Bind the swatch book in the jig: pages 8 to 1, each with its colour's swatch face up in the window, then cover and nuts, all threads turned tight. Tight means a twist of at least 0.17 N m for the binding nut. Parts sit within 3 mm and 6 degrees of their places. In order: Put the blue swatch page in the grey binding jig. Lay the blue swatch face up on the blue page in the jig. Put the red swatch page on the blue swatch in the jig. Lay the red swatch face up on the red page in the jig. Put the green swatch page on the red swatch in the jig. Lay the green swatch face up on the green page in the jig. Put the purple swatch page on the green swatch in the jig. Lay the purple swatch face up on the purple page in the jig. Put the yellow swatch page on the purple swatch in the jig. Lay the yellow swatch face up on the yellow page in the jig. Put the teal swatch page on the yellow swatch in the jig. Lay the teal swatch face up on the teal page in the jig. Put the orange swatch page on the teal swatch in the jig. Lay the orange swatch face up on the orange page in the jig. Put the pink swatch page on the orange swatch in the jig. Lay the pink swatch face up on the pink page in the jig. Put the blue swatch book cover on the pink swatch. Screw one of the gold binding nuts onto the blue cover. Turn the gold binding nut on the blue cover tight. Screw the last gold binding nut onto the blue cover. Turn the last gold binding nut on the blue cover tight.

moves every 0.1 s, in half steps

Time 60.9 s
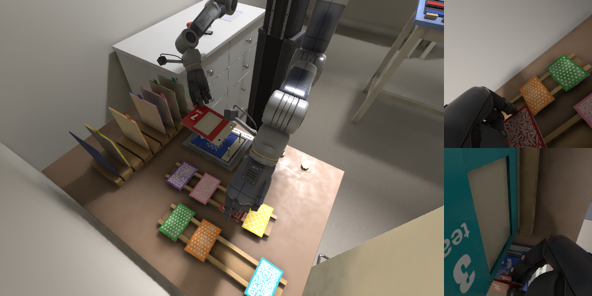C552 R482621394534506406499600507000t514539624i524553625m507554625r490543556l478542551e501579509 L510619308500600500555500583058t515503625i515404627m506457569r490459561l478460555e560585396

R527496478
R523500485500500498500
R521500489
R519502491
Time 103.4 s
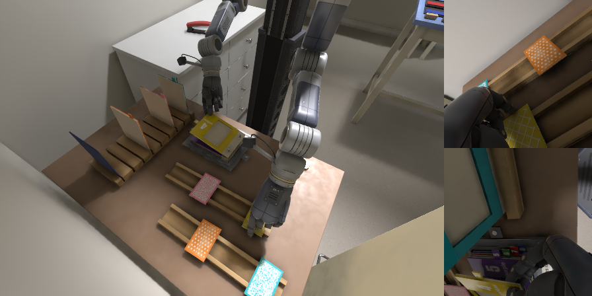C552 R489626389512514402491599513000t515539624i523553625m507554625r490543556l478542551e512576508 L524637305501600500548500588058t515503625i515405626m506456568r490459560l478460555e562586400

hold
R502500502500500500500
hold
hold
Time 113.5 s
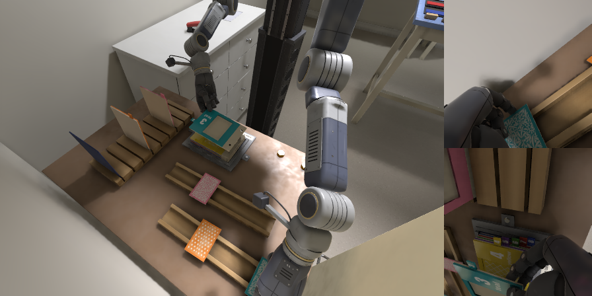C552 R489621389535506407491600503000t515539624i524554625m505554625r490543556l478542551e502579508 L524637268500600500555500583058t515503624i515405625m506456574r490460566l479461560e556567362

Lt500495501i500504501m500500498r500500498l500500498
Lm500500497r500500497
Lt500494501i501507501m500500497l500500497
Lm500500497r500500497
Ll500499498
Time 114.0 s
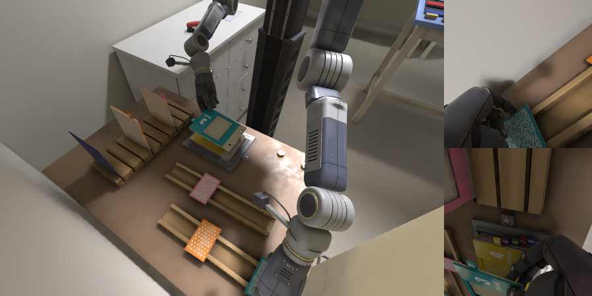C552 R489621389535506407491600503000t515539624i524554625m505554625r490543556l478542551e502579508 L524637268500600500555500583057t515503624i515406625m506456570r491460562l478461556e556567362

Lm500500498r499499498
R500502504500502500500
R500506504
R500508502
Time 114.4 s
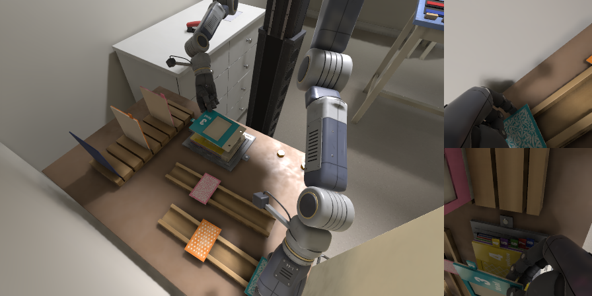C552 R489622389535506406491600503000t515539624i524554625m505554625r490543556l478542551e502579508 L524637268500600500555500583057t515503624i515406625m506456568r490459561l478460556e556567362

R500508502t501519492
R500508502500500502500
R500506502502500506500
R502502500507500512500
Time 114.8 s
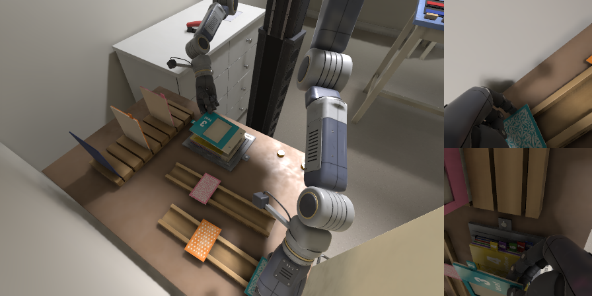C552 R489624389534508407488599505000t514539624i524554625m505554625r490543556l478542551e502579508 L524637268500600500555500583057t515503624i515406625m506456568r490459561l478460556e556567362

R504498500511500513500
R502496500511500513500
hold
hold
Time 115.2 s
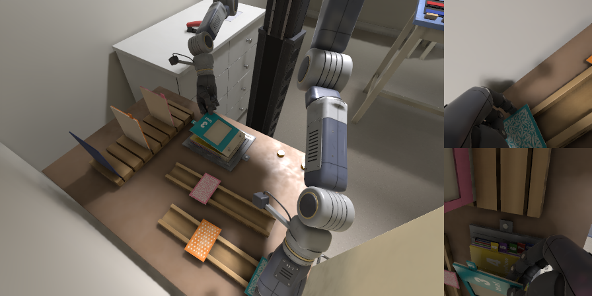C552 R489624389534517407481598511000t514539624i524554625m505554625r490543556l478542551e502579507 L524637268500600500555500583057t515503624i515406625m506456568r490459561l478460556e556567362

hold
R502498502506502504500t500510497i499495499m500495498 L500476506
R502496502514502505500t500501500i500499500m500499500 L499458512
R500496504518504507500t500499500i500502500m500501500 L490454539t501494501i499505501l501500499
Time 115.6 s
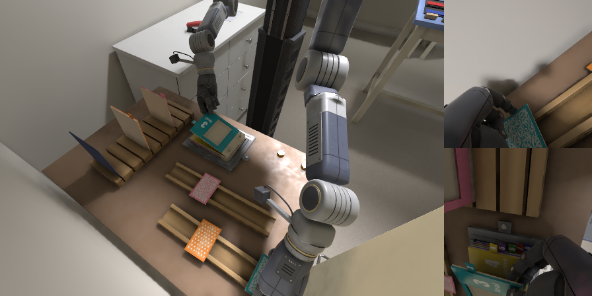C552 R489624389532524408478596518002t514537624i524554625m505554626r490543556l478542551e502580506 L524631270500600500555501583057t515503624i515406625m506456568r490459561l478460556e556569365

R500498506521504509500t500498500i500503500m500503500 L480458569
R496500508525504509500t500497499i500504499m500504499 L474470598
R493504516527504510500t500495500i500506500m500507500r500499502l500499501 L469482618
R486502527521504509500t501496500m500505500r500500504l501497503 L465488626
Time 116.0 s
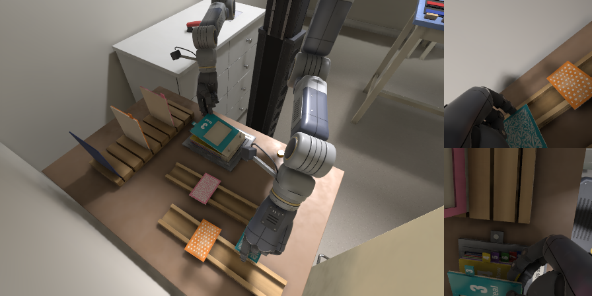C552 R488625391526543414472589535012t514533624i524560625m505561625r490542557l478541551e500582502 L518626292500600499555501583057t516502625i514405626m506456568r490459561l479460555e557580383

R482496537510500505500r500499504l500499504 L465488624502500498500
R480484541502494506500m501501500r500497504l500499503e508490526 L467488624
R482468537499486510500t500499500r500498504l500501504e508488530 L467488624
R482438529493470522500r500499505l501499504 L465490624
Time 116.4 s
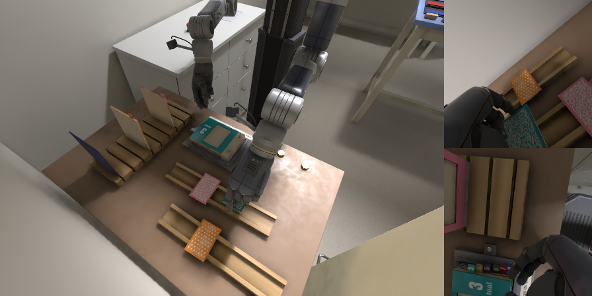C552 R484620399530546416463586534015t515532624i524562625m506562625r490540563l478540556e502580506 L510623319501600499555500584057t516502625i514405626m506456568r490459561l479460555e564586403

R479412521490456533500l501499504 L465490624500500500500
R463406512490448541500 L467490622
R442410503489444547500 L467488622
R413428489491444551500 L467488622
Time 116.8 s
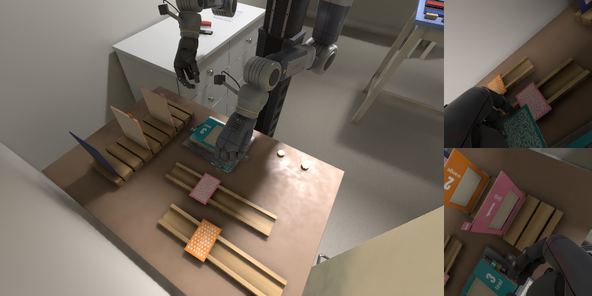C552 R474600402546552428429570506016t515532624i524562625m506562625r490540566l479539559e501580506 L503621346501600499555501584057t516502625i514405626m506456568r490459561l479460555e574587416

R391448479493444555500 L467490620t499495500i501506500
R378460469491446555500 L469498610
R374466463491446553500 L474508594
R377472451491444547500 L484522565
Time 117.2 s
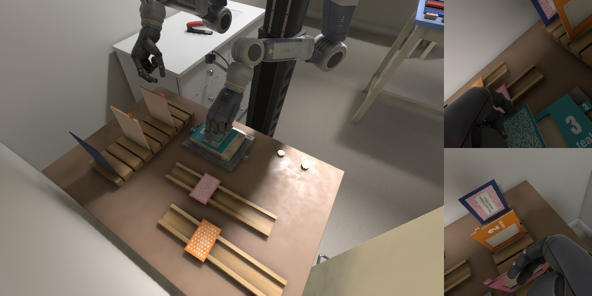C552 R447592395549567444413537469016t515532624i524562625m506562625r490540566l479539559e494586486 L496621368501600499555501584057t515503624i515406625m506456568r490459561l479460555e582585420

R382478439490442541500 L492532537
R387484427492440535500 L497522514
R395490420492440529500
R414506429491446525500 L502500502
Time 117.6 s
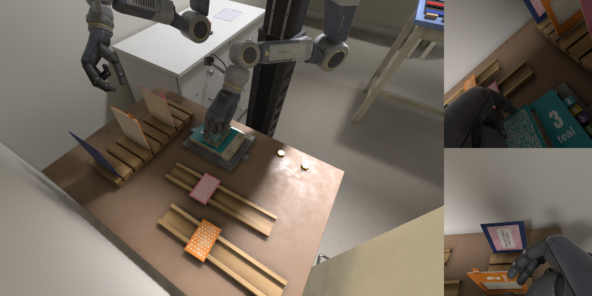C552 R422590379554575462430515430016t515532624i524562625m506562625r490540566l479539559e474583457 L496625371501600499555500584057t515503624i515406625m506456568r490459561l479460555e584585420

R435524446493454522500
R464536470495468518500
R485538491497482514500
R500526500498492508500
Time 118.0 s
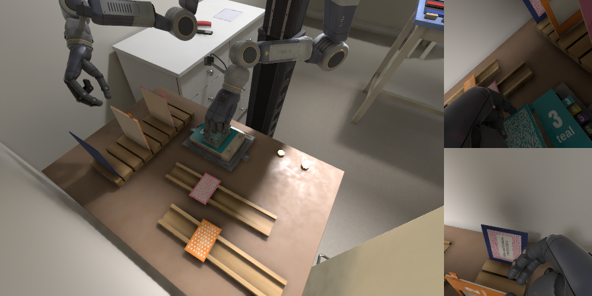C552 R414597374552580471445505416016t515532624i524562625m506562625r490540566l479539559e464577450 L496625371501600500555500584057t515503624i515406625m506456568r490459561l479460555e584585420

hold
R504502500500500502500
hold
hold
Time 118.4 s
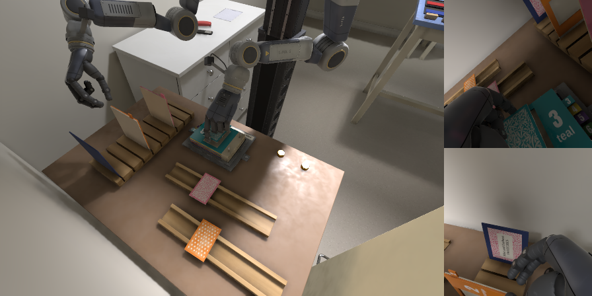C552 R415598373551581471446505416016t515532624i524562625m506562625r490540566l479539559e464577450 L496625371501600500555500584057t515503624i515406625m506456568r490459561l479460555e584585420

hold
L502500500
R504498500 L502500498t501494501i500505501
hold
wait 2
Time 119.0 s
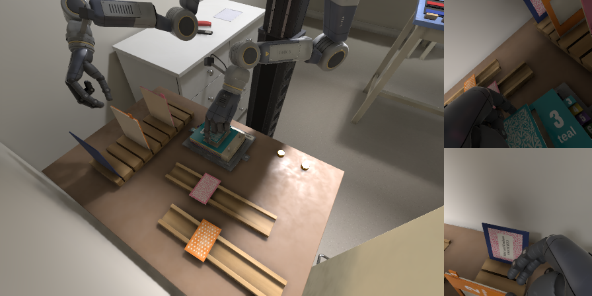C552 R415598373551581471446505416016t515532624i524562625m506562625r490540566l479539559e464577450 L496625371501600500555500584057t516502624i515405625m506456568r490459561l479460555e584585420

R514508503 L502506502
R524518503t500503501i500496500m500495500 L502512504
R526526496t500504501i500495500 L502512504
R522524493t500505500i500495500m500494500 L502510502t500496501i500504501
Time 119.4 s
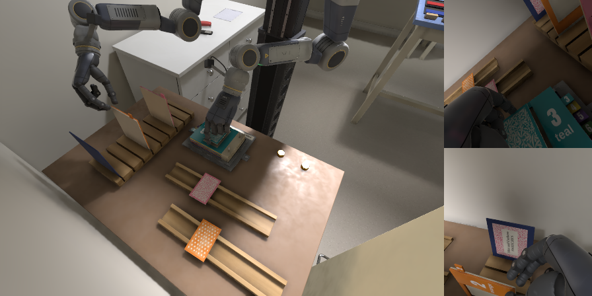C552 R418601373551581471446505416011t515533625i524559625m506559626r490540566l479539559e467579452 L496627371501600500555500584057t516502624i515405625m506456568r490459561l479460555e584585420

R514516495t500506500i500495500m500494500 Lt500499500i500501500
Rt500506500i500495500m500494500 Lt500501500i500499500
Rt500503500i500494500m500497500 Lt500502500i500498500
Rt501506498i499498499m500497498 Lt500503500i500497500
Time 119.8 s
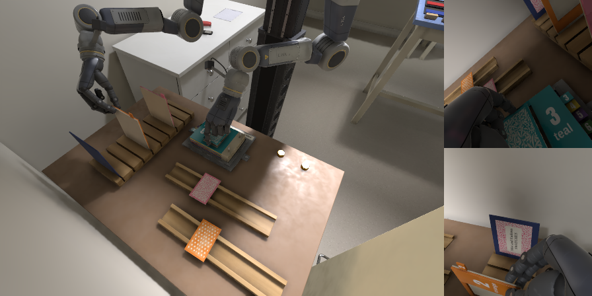C552 R420603372551581471446505416002t515537625i525554626m507554626r490540566l479539559e468580452 L496628371501600500555500584059t515504624i515404625m506456568r490459561l479460555e584585420

Rt502514494i498495497m499494496r500500498l500501498 Lt500504500i500496500
Rt502522490i497492495m499490494r500500497l501500497 Lm500500503r500500502l500500502
Rt502522491l501500497 Lt500501500m500500504
Ri498491496m499489494r500500497l501500498 Lt500499500m500500504r500500502
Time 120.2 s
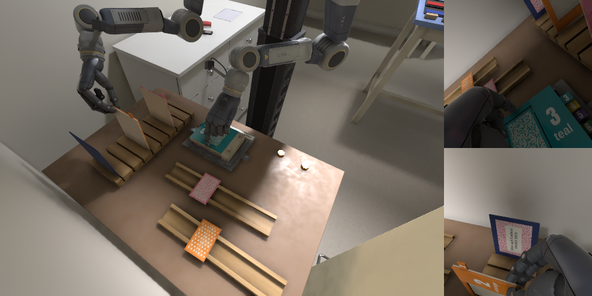C552 R420603372551581471446505416000t515539624i523554625m507554625r490540563l479539557e468580452 L496628371501600500555500584065t515508624i515399625m506456571r490459562l478460556e584585420

Rr500500497l500500498 Lm500500503r500500502l500500502
Rl500500498 Lr500500502
Rm499489495r500500497l500500498 Lr500500502
Ll500501501
Rr500501497l500501498 Lr500501501
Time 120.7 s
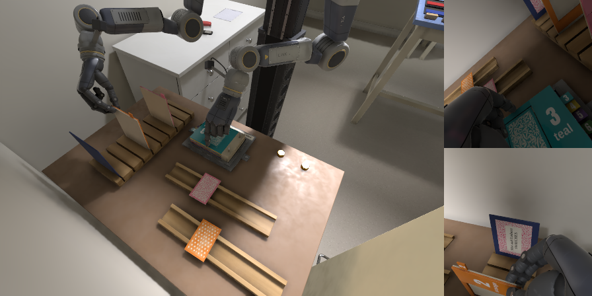C552 R420603372551581471446505416000t515539624i524554625m507554625r490540559l479540553e468580452 L496628371501600500555500584064t516507624i515400625m506456574r490459565l478460559e584585420

Ll501501501
hold
Ri498491497r499501499l500501499
Rt502516494i498493498m498492496
Rt501505498i499498499m499497498r500500499
Rt500499500i500501500m500501500r501499500l500499501
Rt500498500i500502500m501502500
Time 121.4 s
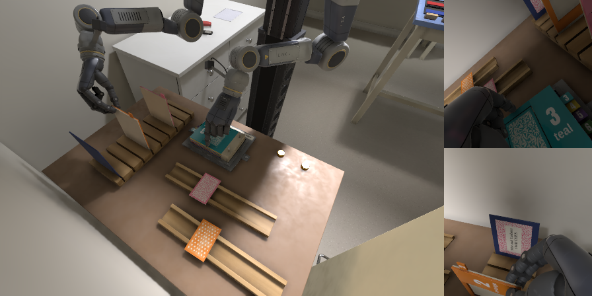C552 R420603372551581471446505416003t515537624i524555625m507555626r491541557l478541552e468580452 L496628371501600500555500584064t516507624i515400625m506456574r490460566l479461559e584585420

Rt500497500i500503500m501503500r500500501
Rt500496500i500504500m501504500
Ri500504500m500505500r500499502l501499502
Ri500503500m499503500r500499506l501498503
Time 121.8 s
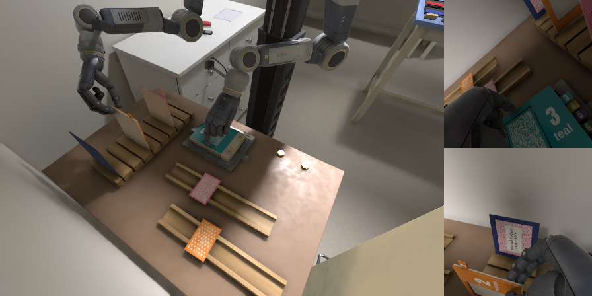C552 R420603372551581471446505416012t515533624i524559625m508560625r491540559l479539554e468580452 L496628371501600500555500584064t516507624i515400625m506456574r490460566l479461559e584585420

Ri500502500l500499505
Rl500500504
Rm499500500r500500502
Rr499500502l501500502
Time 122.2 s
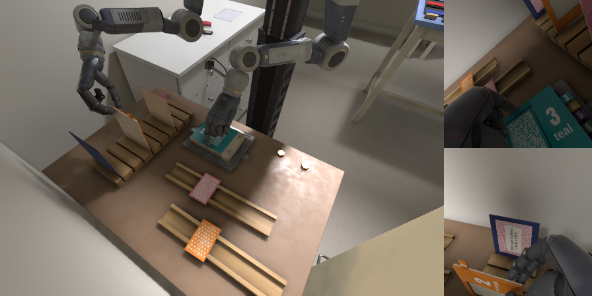C552 R420603372551581471446505416013t515533624i524560625m506561625r491540564l479539558e468580452 L496628371501600500555500584064t516507624i515400625m506456574r490460566l479461559e584585420

hold
R502502500l500500501
R502504500r500501501
R502504500
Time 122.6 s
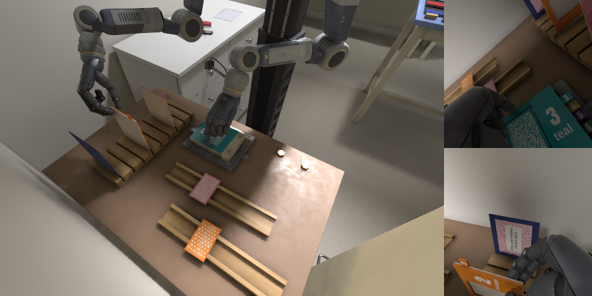C552 R420604372551581471446505416013t515533624i524560625m506561625r490540566l478539560e468580452 L496628371501600500555500584064t516507624i515400625m506456574r490460566l479461559e584585420

R502504500
R502502500
hold
Rt500504500i500496500m500495500
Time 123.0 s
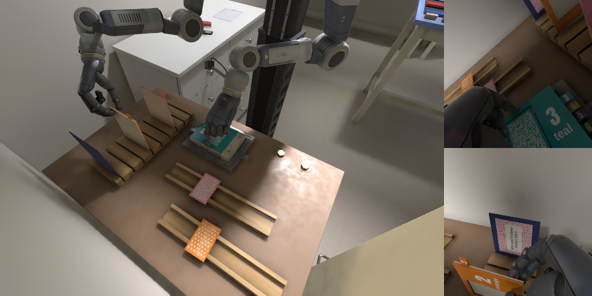C552 R420605372551581471446505416013t515533624i524560625m506561625r490540566l478539560e468580452 L496628371501600500555500584064t516507624i515400625m506456574r490460566l479461559e584585420

Rt500505500
Rt500505500i500495500m500495500
Rt500505500i500495500m500494500
Rt500505500i500495500m500497500
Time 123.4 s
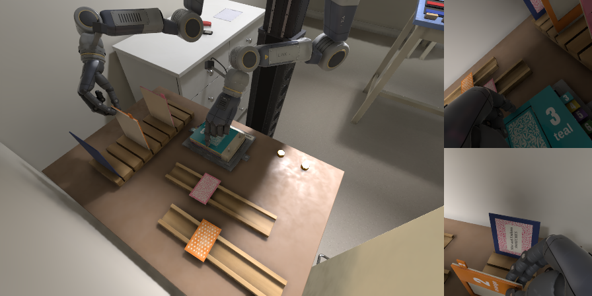C552 R420605372551581471446505416003t515537625i524555626m506555626r490540566l478539560e468580452 L496628371501600500555500584064t516507624i515400625m506456574r490460566l479461559e584585420

Rt500501500
Rt501509496i499497498m500496497r500500499l500500499
Rt502518493i498494497m499492495r500500497l501500497
Rt503523490i498492496m499490494
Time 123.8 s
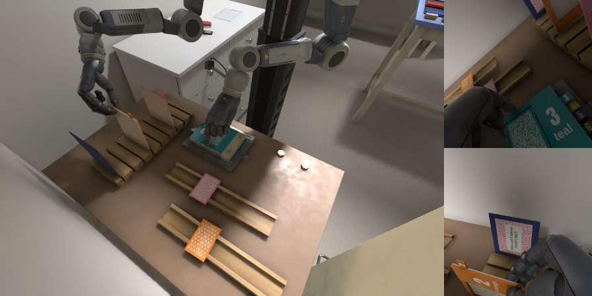C552 R420605372551581471446505416000t515539624i524554625m506554625r490540564l479539558e468580452 L496628371501600500555500584064t516507624i515400625m506456574r490460566l479461559e584585420

Ri498491496r500500497l501501497
Rr500500497l501501497
Rm500489495
Rt502520492r500500497l500500498
hold
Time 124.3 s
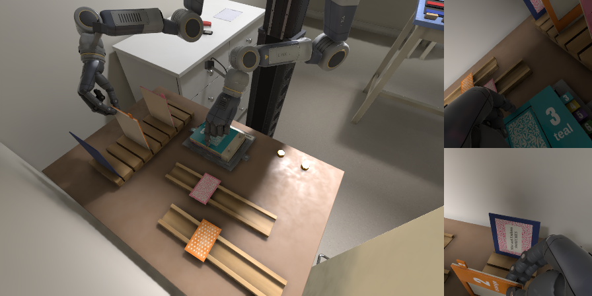C552 R420605372551581471446505416000t515539624i524554625m508554625r490540560l479540554e468580452 L496628371501600500555500584064t516507624i515400625m506456574r490460566l479461559e584585420

Rr500501497l500500498
L502496502t499502500i500498500
L502480498
R502494502r500501498l500501499 L499466488
